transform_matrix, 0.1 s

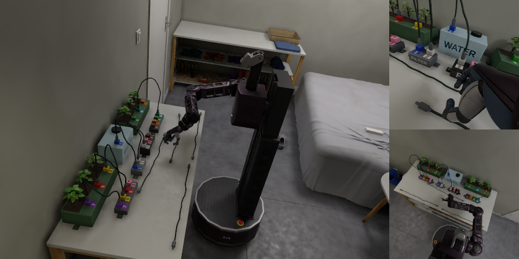R 441 236 75, 0 45 -89, 100 -2 0, 13, tips 14 21 90, 14 58 91, 5 36 62, -9 34 55, -18 33 50. Base. Camera 281 1501 1075, 3 -82 -57, -99 -11 12
matrix: 0.017 1.000 0.004 0.441 0.894 -0.017 0.448 0.236 0.448 -0.004 -0.894 0.075; gripper: 0.013; thumb: 0.014 0.021 0.090; index: 0.014 0.058 0.091; middle: 0.005 0.036 0.062; ring: -0.009 0.034 0.055; little: -0.018 0.033 0.050
base: 0.000 0.000 0.000

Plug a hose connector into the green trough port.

matrix: 0.029 1.000 0.012 0.432 0.891 -0.031 0.453 0.259 0.453 -0.003 -0.892 0.056; thumb: 0.014 0.021 0.091; index: 0.015 0.059 0.091; middle: 0.005 0.037 0.061; little: -0.017 0.033 0.049
